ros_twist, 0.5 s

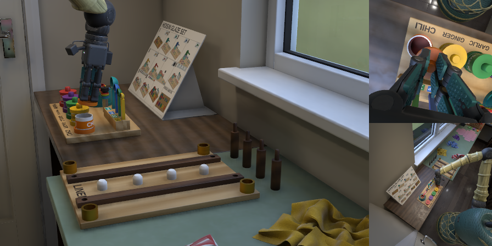R 577 -329 123, -18 4 -98, 16 99 1, 13. Base. Camera 89 -1734 497, 47 83 -30, 87 -50 0

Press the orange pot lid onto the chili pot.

twist: {linear: {x: -0.021, y: -0.038, z: -0.026}, angular: {x: 0.00, y: 0.02, z: -0.01}}
gripper: {position: 0.004}
cmd_vel: {linear: {x: 0.000, y: 0.000}, angular: {z: 0.000}}
